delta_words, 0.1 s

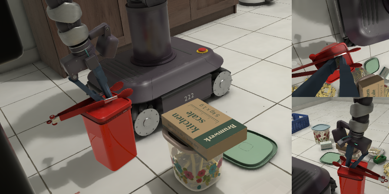R -193 496 884, 19 98 11, 84 -22 50, 11. Camera 729, -7 50 86, 99 13 0

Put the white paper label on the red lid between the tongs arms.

R right 0 tipaway 0 close 2
